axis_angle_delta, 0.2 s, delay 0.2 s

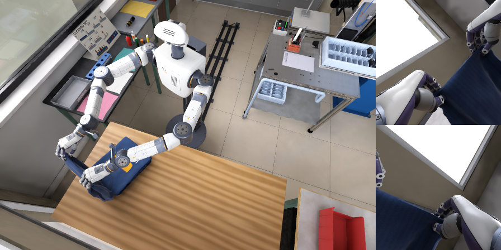R 867 -86 362, 68 12 -72, 73 -9 68, 6, tips 14 37 124, 22 57 125, 4 58 125, -13 54 123, -28 54 109. L 868 104 359, 62 -19 -76, -69 33 -64, 4, tips 19 -41 123, 21 -60 126, 4 -59 125, -13 -54 122, -27 -55 109. Base. Camera 703 627 1333, -36 -31 -88, -64 77 -1

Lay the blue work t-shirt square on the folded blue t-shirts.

right position: -5.0 0.1 -1.5; rotation: 0.04 1.00 -0.02 1.3; gripper: 0.0; thumb: 0.3 1.5 -0.5; index: -0.1 -0.9 -0.3; middle: 0.0 -0.3 -0.1; ring: 0.0 -0.2 -0.1
left position: -4.9 0.1 -1.4; rotation: 0.03 1.00 0.03 1.1; gripper: 0.0; thumb: -0.2 -1.2 -0.4; index: 0.0 1.2 -0.4; middle: 0.0 0.3 -0.1; ring: 0.0 0.0 -0.1; little: 0.0 0.0 0.0
base: 0.0 0.0 0.0
